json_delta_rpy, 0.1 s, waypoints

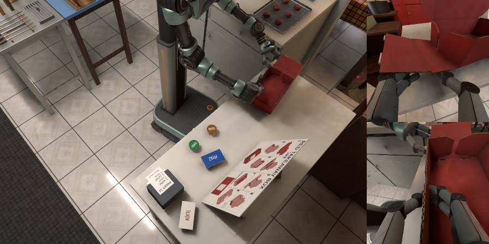R 436 5 876, -4 79 -62, 100 1 -5, 0, tips 0 -7 144, 12 7 146, -12 7 146. L 459 202 867, 81 -40 -43, -47 -88 -9, 32, tips 0 25 145, 12 -24 147, -12 -24 147. Base. Camera 587 -953 2024, -27 41 -87, 83 56 1

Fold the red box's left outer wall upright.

{"right": {"position": {"x": -2.3, "y": -1.5, "z": -7.3}, "rotation": {"roll": -0.2, "pitch": -1.7, "yaw": 0.1}, "thumb": {"thumb_x": 0.0, "thumb_y": 29.4, "thumb_z": -21.7}, "index": {"index_x": 0.0, "index_y": -25.1, "index_z": -14.0}, "middle": {"middle_x": 0.0, "middle_y": -25.6, "middle_z": -14.6}}, "left": {"position": {"x": 1.0, "y": 1.1, "z": 1.7}, "rotation": {"roll": 1.2, "pitch": 0.4, "yaw": -0.3}, "thumb": {"thumb_x": 0.0, "thumb_y": -0.1, "thumb_z": -0.1}, "index": {"index_x": 0.0, "index_y": 0.1, "index_z": -0.1}, "middle": {"middle_x": 0.0, "middle_y": -0.1, "middle_z": -0.1}}, "base": {"forward": 0.2, "left": 0.5, "turn_left": 0.0}}
